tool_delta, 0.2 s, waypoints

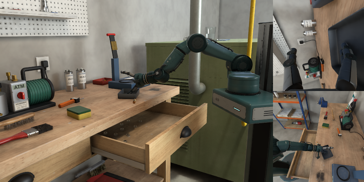R -68 250 1297, -83 25 50, 21 97 -13, 106, tips 0 -64 122, 10 62 123, -10 62 124. Camera 1203, -1 22 97, 100 2 0

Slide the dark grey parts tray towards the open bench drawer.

R501506491498500500500t500500500i500510495m500510495
